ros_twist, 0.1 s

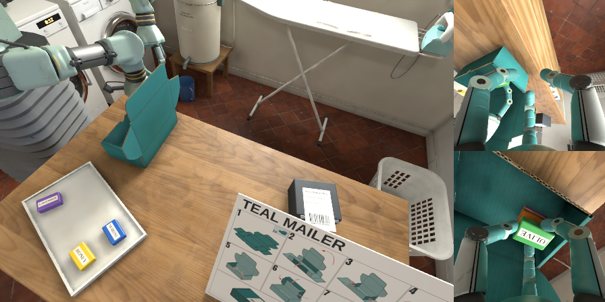R 558 6 894, 0 0 -100, 19 98 0, 39, tips 0 -27 146, 25 14 146, -24 13 146. L 545 164 951, 16 -33 -93, 17 94 -30, 39, tips 0 27 147, 23 -14 146, -24 -13 146. Base. Camera 894 -504 1466, -6 58 -81, 98 17 5

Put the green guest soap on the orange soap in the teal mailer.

right_twist: {linear: {x: -0.002, y: 0.003, z: -0.046}, angular: {x: 0.00, y: 0.00, z: 0.00}}
right_gripper: {position: 0.025}
right_thumb: {thumb_x: 0.000, thumb_y: -0.036, thumb_z: 0.012}
right_index: {index_x: 0.024, index_y: 0.033, index_z: 0.012}
right_middle: {middle_x: -0.039, middle_y: 0.022, middle_z: 0.020}
left_twist: {linear: {x: 0.000, y: 0.000, z: 0.000}, angular: {x: 0.00, y: 0.00, z: 0.00}}
left_gripper: {position: 0.039}
left_thumb: {thumb_x: 0.000, thumb_y: 0.000, thumb_z: 0.000}
left_index: {index_x: 0.000, index_y: 0.000, index_z: 0.000}
left_middle: {middle_x: 0.000, middle_y: 0.000, middle_z: 0.000}
cmd_vel: {linear: {x: 0.000, y: 0.000}, angular: {z: 0.00}}
